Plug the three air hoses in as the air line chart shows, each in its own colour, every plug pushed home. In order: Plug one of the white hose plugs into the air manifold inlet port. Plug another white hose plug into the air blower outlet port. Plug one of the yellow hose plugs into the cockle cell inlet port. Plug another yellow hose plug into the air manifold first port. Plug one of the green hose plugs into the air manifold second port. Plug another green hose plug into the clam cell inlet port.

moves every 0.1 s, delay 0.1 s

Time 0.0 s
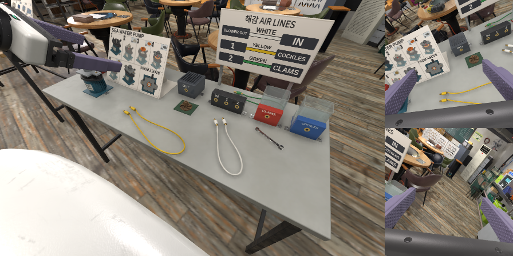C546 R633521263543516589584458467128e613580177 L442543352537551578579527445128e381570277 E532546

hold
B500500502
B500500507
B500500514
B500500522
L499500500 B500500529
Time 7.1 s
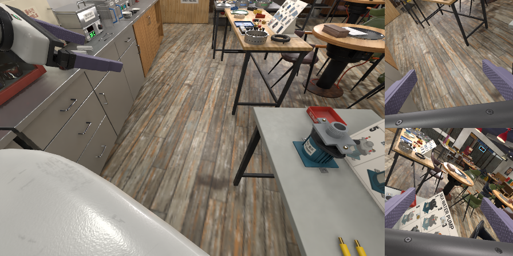C546 R633521263543516589584458467128e613580177 L442543352537551578579527445128e381570277 E532546

B500500423
B500500421
L500500500 B500500420
B500500419
B500500418
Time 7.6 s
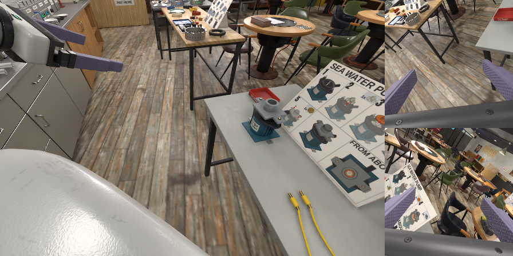C546 R633521262543516589584458467128e613580177 L443543352537551578579527445128e381570277 E532546

B500500419
B500500420
B500500422
B500500425
B500500428
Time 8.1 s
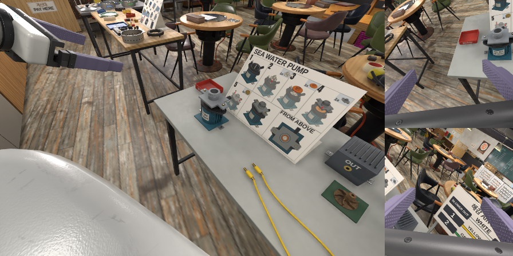C546 R633521262543516589584458467128e614580180 L443543352537551578579527445128e379570274 E532546

B500500432
B500500436
B500500440
B500500446
B500500452
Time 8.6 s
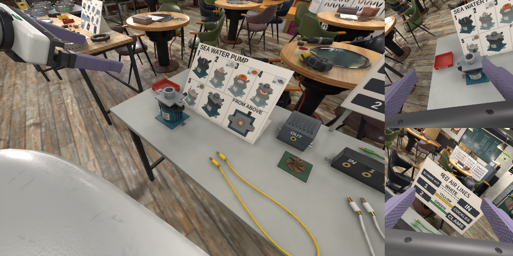C546 R633521262543516589584458467128e614580179 L443543352537551578579527445128e379570275 E532546

R500500501 L499500500 B500500458
B500500464
B500500471
B500500479
L499500499 B500500486
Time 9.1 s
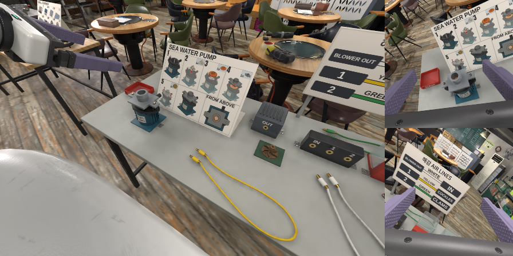C546 R633521263543516589584458467128e614580178 L442543352537551578579527445128e380570276 E532546

R499500501 B500500493
L499500500
R500500501
hold
hold
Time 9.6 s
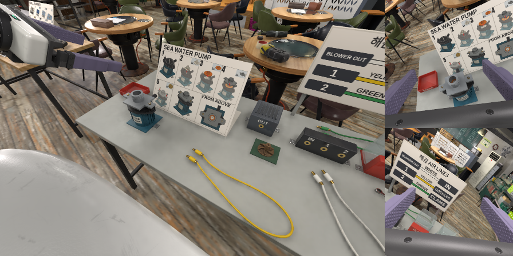C546 R633521263543516589584458467128e613580177 L442543352537551578579527445128e381570277 E532546

hold
E490501
E466503
E433506
E402508
E380510
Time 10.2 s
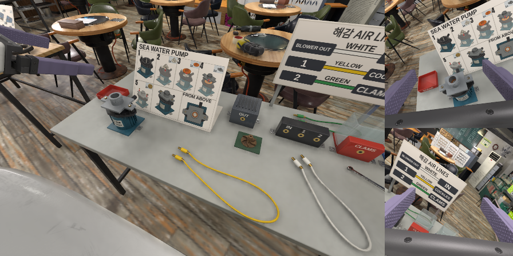C547 R624520286527516595589458482128e620579198 L421542340522551583587527460128e374570255 E522547

E373511
E382510
E407508
E442505
hold
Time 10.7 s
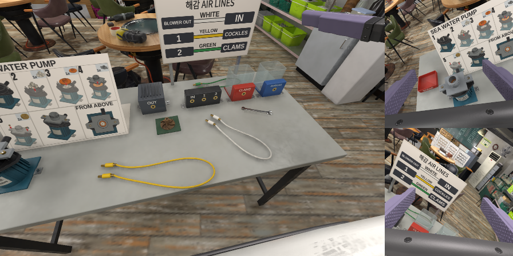C550 R571519344470516594584458534128e616578268 L371541277473551582595527514128e378569181 E489550

hold
hold
hold
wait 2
R496509502498499500460
R491520504496498500460
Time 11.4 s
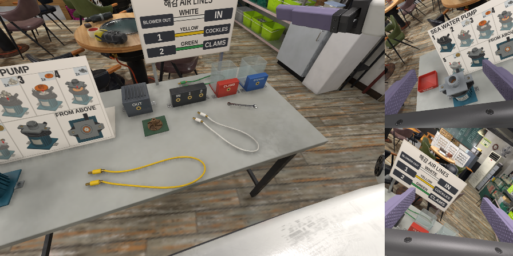C550 R559519350461516591580458542128e611578279 L367541264465551579593527524128e383568169 E483550

R484535508494496501460
R478548510491494501460
R476556512489493501460
R475558512489493501460
R474558512489493501464e486519488
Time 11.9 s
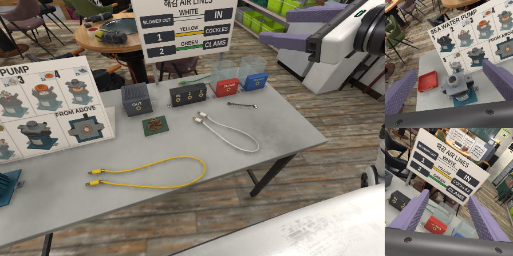C550 R549540355453528584577466554066e606588274 L367541264465551579593527524128e383568169 E483550

R474558511488493500500e487515491
R474558511488492499500e489511494
R475558511489492499500e489509496
R475558511489493499500e489508499
R475558511488493499500e488506503
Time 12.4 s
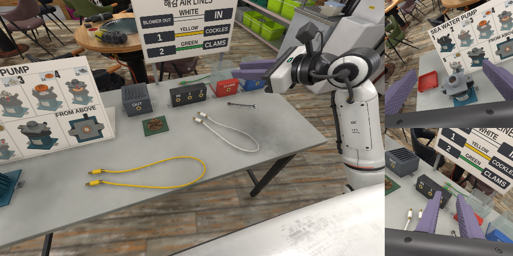C550 R536570361443543570568478570030e599596269 L367541264465551579593527524128e384568169 E483550

R475558511488493499500e486505507
R475557510489493498500e484504510
R476555510490493497500e483502512
R478551510490494498500e482501514
R484538508493496498500
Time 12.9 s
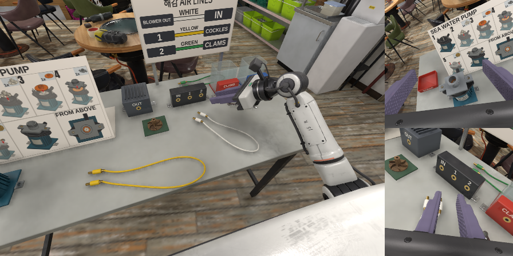C550 R522602367436558550557493582030e591598273 L367541264465551579593527524128e383568169 E483550

R491523505496498499500
R496510502498499499500
hold
hold
hold
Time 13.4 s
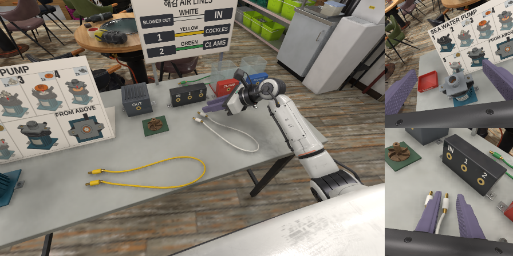C550 R515617370435564540552500585030e586598277 L367541264465551579593527524128e383568169 E483550

hold
R499504500
R497510501
R495517501500501501500
R495520501
R496519501
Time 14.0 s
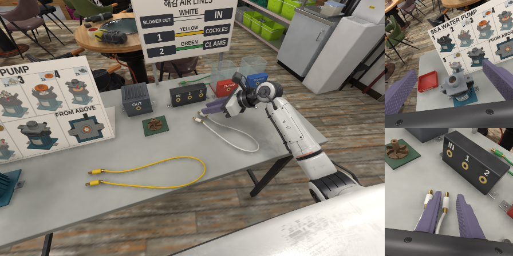C550 R514621370435564541553500585030e585599276 L367541264465551579593527524128e383568169 E483550

R498514501
R499509500
R500505500
hold
R500500500499500500500
